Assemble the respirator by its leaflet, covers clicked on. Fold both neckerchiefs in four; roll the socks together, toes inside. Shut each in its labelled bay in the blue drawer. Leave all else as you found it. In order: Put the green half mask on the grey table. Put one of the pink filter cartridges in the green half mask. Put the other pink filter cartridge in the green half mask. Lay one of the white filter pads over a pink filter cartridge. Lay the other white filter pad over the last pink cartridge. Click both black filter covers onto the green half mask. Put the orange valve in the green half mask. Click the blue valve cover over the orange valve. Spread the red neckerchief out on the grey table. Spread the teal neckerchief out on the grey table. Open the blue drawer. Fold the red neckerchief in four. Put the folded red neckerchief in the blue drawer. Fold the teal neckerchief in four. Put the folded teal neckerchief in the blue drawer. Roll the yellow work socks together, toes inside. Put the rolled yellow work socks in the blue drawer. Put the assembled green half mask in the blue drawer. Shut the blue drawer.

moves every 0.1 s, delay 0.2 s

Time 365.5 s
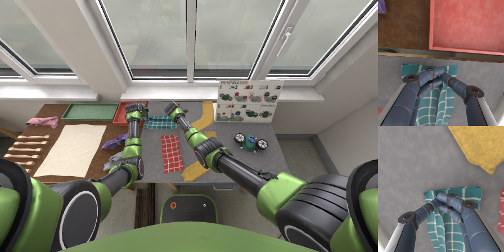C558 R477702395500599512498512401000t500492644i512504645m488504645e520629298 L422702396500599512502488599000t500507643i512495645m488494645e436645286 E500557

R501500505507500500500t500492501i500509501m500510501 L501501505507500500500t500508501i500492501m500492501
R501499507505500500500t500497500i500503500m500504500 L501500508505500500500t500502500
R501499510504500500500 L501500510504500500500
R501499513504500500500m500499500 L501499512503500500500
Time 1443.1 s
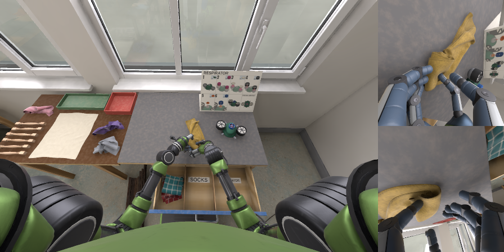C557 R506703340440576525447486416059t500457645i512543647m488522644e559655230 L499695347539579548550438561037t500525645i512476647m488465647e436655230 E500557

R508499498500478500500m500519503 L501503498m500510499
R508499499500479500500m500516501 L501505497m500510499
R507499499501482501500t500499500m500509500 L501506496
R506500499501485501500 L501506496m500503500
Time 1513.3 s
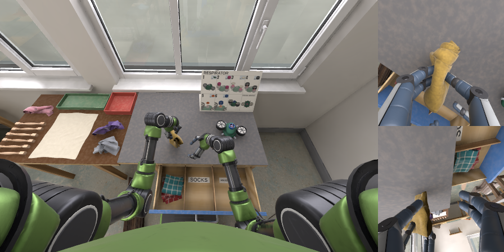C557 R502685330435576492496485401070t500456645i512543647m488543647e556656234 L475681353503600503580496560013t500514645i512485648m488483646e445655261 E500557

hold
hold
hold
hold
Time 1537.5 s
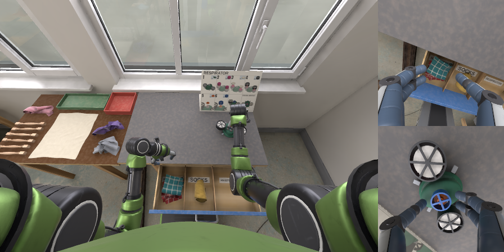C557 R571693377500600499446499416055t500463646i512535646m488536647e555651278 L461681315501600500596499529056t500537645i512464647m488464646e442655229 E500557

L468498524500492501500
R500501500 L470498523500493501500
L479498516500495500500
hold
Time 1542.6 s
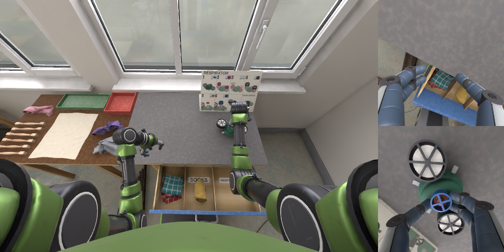C557 R574688375500600499447499415030t500475645i512523646m488520647e558651276 L450680323500600501592500540056t500537645i512464647m488464646e447657236 E500557

R499489499
R499491499
R499493499
R500495499
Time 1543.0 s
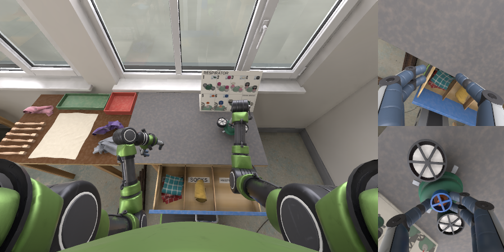C557 R574685375500600499447499415029t500476645i512523646m488520647e558651277 L450680323500600501592500540056t500537645i512464647m488464646e447657236 E500557

hold
hold
hold
hold
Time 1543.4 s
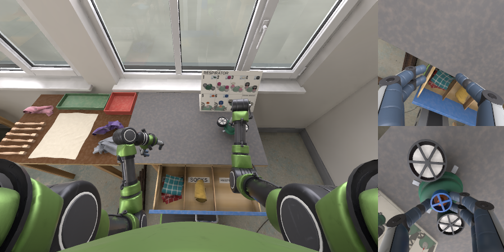C557 R574684375500600499447499415029t500476645i512523646m488520647e558651277 L450680323500600501592500540056t500537645i512464647m488464646e447657236 E500557

hold
B498499500
B496498500
B495498500
B494498500
B493497500
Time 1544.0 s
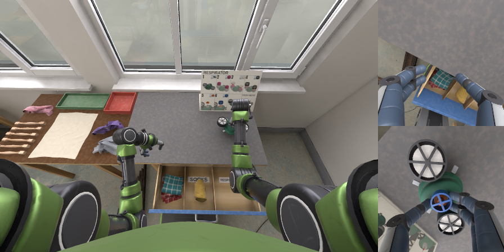C557 R572683376500600499446499416029t500476645i512523646m488520647e556650278 L448680325500600500592500539056t500537645i512464647m488464646e444656238 E500557

B492496500
B491496500
B490496500
B490496500
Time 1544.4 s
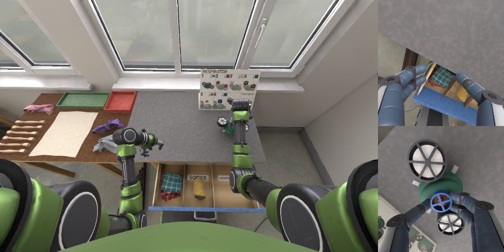C558 R575684371500600499446499416029t500476645i512523646m488520647e560651274 L451680320500600500592500540056t500537645i512464647m488464646e448657233 E500557

B491496500
B491497500
B491497500
B492497500
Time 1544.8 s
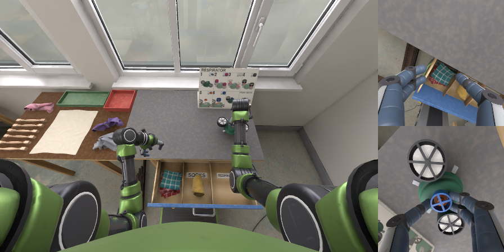C558 R571681372500600499446499416029t500476645i512523646m488520647e555648275 L447677321500600501592500539056t500537645i512464647m488464646e443654235 E500557

B493497500
B494497500
B495497500
B497498500
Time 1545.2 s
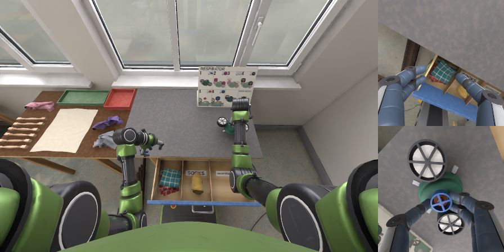C557 R574683374500600499446499416029t500476645i512523646m488520647e558651276 L450680323500600501592500539056t500537645i512464647m488464646e446657237 E500557

B498499500
B498500500
B491497500
B479491500
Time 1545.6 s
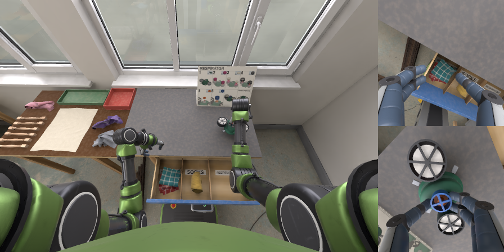C558 R579683373500600499447499415029t500476645i512523646m488520647e563650276 L455679321500600500592500540056t500537645i512464647m488464646e452656235 E500557

B465485500
B455481500
B448478500
B447478500
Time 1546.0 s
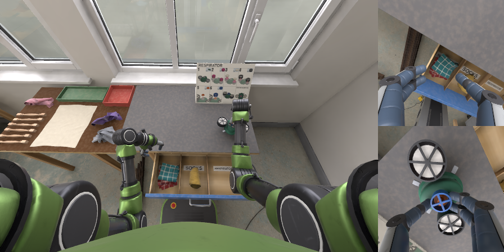C558 R578681368500600499446499416029t500476645i512523646m488520647e562649270 L454678317500600500592500539056t500537645i512464647m488464646e450654230 E500557

B450479500
B458482500
B469487500
B482493500
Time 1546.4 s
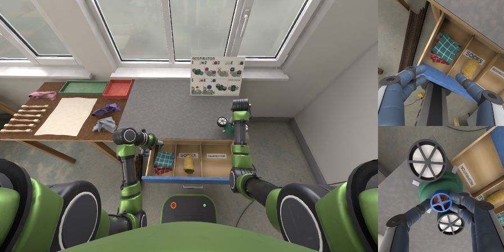C558 R574684370500600499448499415029t500476645i512523646m488520647e559651273 L451680317500600501591500541056t500537645i512464647m488464646e448657231 E500557

hold
hold
hold
hold
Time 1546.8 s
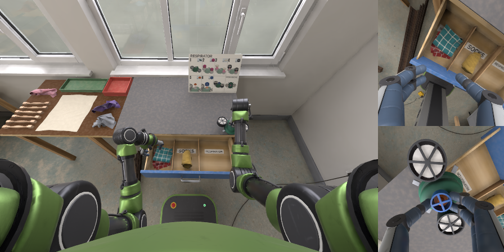C557 R574687376500600499446499416029t500476645i512523646m488520647e557654279 L450684325500600501592500539056t500537645i512464647m488464646e445660239 E500557

hold
hold
hold
hold
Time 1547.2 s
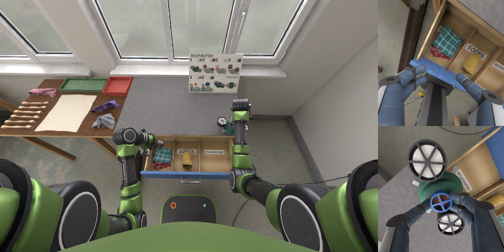C557 R573681373500600499446499416029t500476645i512523646m488520647e557649276 L449678323500600501592500539056t500537645i512464647m488464646e445654236 E500557

hold
hold
hold
hold
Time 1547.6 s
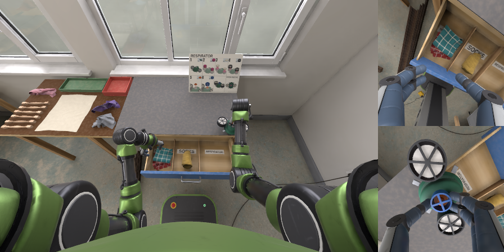C557 R573681374500600499446499416029t500476645i512523646m488520647e557649277 L449678323500600500592500539056t500537645i512464647m488464646e445654237 E500557

R499498497501500500500
R498499495501501500500
R496499493t500514496
R495499491501502500500
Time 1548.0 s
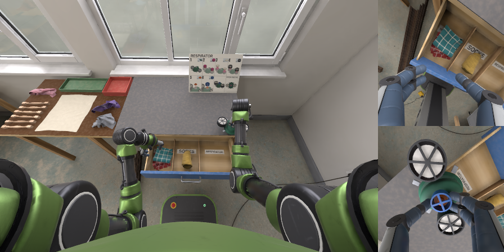C557 R574687373500600499445500416029t500476645i512523646m488520647e558655276 L450684324500600500592500539056t500537645i512464647m488464646e446660237 E500557

R493499489501502500500
R492498488500503500500
R490498485500504500500
R488499482500504500500
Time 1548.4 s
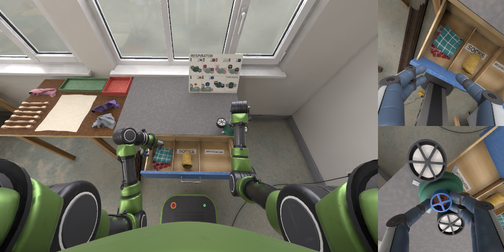C557 R570681370500600500444500417029t500475645i512523646m488520646e556650273 L449678323500600500592500539056t500537645i512464647m488464646e445654237 E500557

R486499479500505500500
R484499477500506500500
R482499475500507500500
R481500474500507500500
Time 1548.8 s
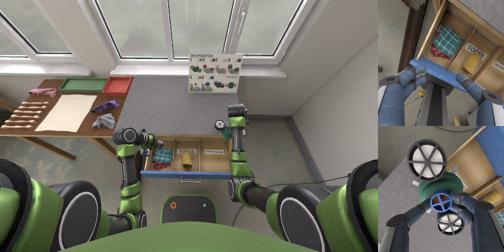C557 R566681364500600500439500421029t500475645i512523646m488520646e554652267 L449678323500600500592500539056t500537645i512464647m488464646e445654237 E500557

R481500473500507500500
R482500473499507500500
R484500474499507500500
R485500474500507500500
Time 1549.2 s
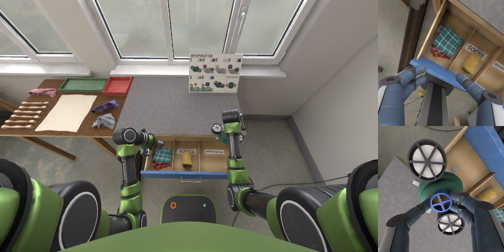C557 R561687355500600500432500426029t500475645i512523646m488520646e554659260 L450684324500600500592500539056t500537645i512464647m488464646e446660237 E500557

R486502474500506500500
R487504474500506500500
R488507474499506501500
R489510474499506501500
